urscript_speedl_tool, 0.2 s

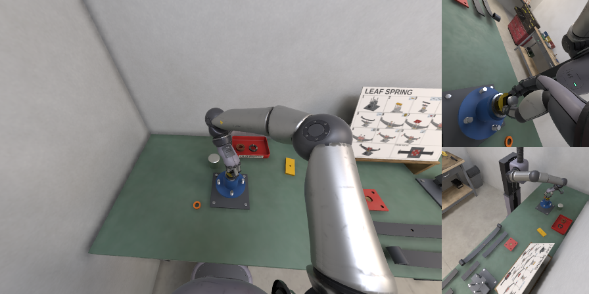R 41 471 301, 1 100 0, 47 0 -88, 21, tips 13 22 104, 20 56 105, 6 57 105, -8 36 47. Base. Head 4 49. Camera 646, 0 75 66, 100 0 0

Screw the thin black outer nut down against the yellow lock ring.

speedl(in_tool([-0.001, 0.002, 0.000, -0.01, -0.02, 2.15]), a=5)
rq_move(234)
set_thumb([0.000, 0.000, 0.000])
set_index([0.000, 0.000, 0.000])
set_middle([0.000, 0.000, 0.000])
set_ring([0.000, 0.000, 0.000])
set_base([0.000, 0.000, 0.00])
set_head([0.00, 0.00])
